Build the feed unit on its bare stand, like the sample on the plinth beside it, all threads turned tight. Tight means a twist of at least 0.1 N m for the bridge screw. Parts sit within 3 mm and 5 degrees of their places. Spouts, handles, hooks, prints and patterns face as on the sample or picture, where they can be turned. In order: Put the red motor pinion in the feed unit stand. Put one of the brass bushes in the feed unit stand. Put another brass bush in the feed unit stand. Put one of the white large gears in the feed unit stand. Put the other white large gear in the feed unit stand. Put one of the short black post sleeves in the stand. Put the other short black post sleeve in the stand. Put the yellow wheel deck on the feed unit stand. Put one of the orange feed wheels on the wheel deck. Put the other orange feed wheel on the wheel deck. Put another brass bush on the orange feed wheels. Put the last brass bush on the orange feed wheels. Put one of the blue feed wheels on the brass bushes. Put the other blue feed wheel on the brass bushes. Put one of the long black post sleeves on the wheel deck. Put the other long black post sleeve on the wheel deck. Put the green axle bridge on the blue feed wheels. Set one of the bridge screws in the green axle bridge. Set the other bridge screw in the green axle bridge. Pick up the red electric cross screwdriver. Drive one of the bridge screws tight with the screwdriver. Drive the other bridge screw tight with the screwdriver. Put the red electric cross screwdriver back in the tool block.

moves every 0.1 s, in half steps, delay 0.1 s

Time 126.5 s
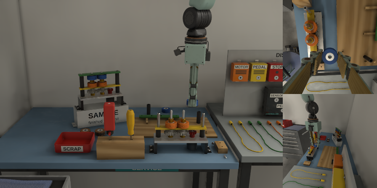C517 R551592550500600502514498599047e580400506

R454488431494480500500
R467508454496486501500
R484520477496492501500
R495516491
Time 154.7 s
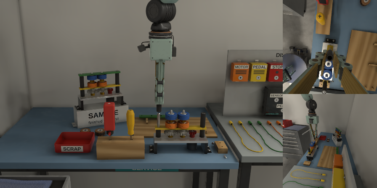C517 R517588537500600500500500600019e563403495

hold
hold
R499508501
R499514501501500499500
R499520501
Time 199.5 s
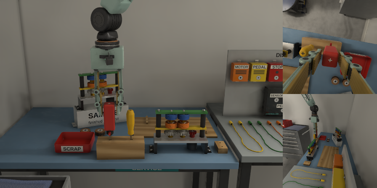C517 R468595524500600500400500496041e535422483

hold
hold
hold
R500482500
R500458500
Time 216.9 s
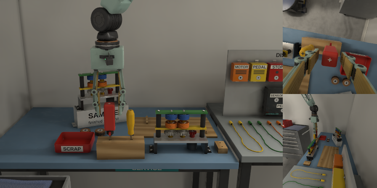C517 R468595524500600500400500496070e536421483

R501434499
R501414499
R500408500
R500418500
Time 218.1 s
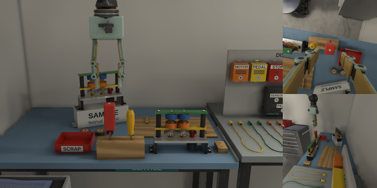C517 R468567524500600500400500496070e545406477

hold
hold
hold
hold
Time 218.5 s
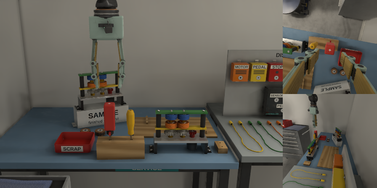C517 R468568524500600500400500496070e545406477

hold
hold
hold
hold
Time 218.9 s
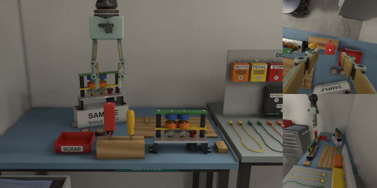C517 R468568524500600500400500496070e545406477

done
